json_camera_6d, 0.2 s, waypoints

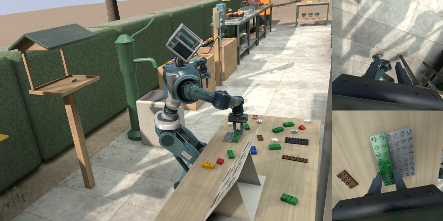R 459 135 1894, 11 92 38, -90 -7 43, 31. L 317 -205 2495, 9 92 37, 92 7 -39, 45. Base. Camera 917, -10 -92 -38
{"right": {"position": [0.459, 0.135, 1.894], "rotation": [-0.421, 0.385, -0.822, -0.901, -0.069, 0.429], "gripper": 0.031}, "left": {"position": [0.317, -0.205, 2.495], "rotation": [0.383, -0.378, 0.843, 0.919, 0.066, -0.388], "gripper": 0.045}, "base": [0.000, 0.000, 0.000]}

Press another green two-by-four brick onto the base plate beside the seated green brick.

{"right": {"position": [0.459, 0.141, 1.896], "rotation": [-0.421, 0.385, -0.822, -0.901, -0.069, 0.429], "gripper": 0.000}, "left": {"position": [0.317, -0.205, 2.495], "rotation": [0.383, -0.378, 0.843, 0.919, 0.066, -0.388], "gripper": 0.045}, "base": [0.000, 0.000, 0.000]}
